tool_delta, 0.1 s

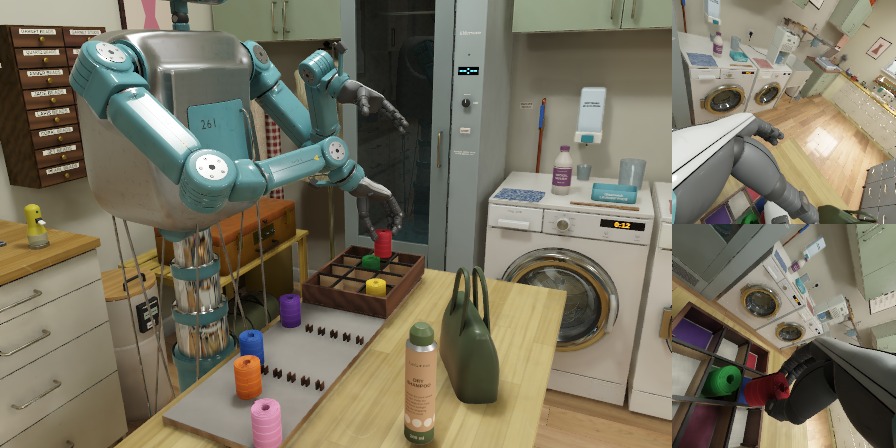R 97 402 1164, 21 95 -24, 83 -4 56, 32, tips 15 22 124, 21 70 125, 4 69 125. L 108 157 1250, 34 45 -83, -78 -35 -51, 96, tips 15 12 123, 21 -106 124, 4 -106 125. Base. Camera 551, -1 31 95, 100 2 0

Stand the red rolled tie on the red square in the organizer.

R511549505497501493485t501515497i500490498m500496499 L500500500500500500500 B500500500
